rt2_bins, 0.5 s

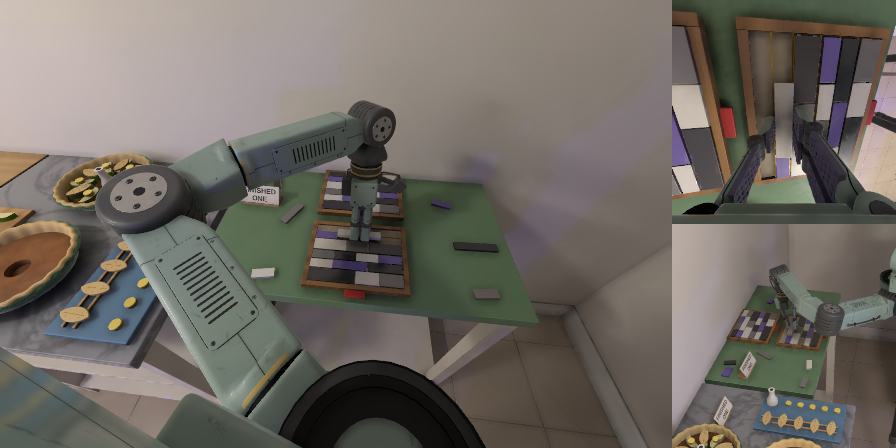R 627 125 844, -17 -5 -98, -95 -26 18, 21. Base. Head 22 48. Camera 229 29 1314, 62 25 -74, 37 -93 0

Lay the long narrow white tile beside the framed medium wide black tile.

0 128 129 121 128 128 128 222 128 128 128 128 128
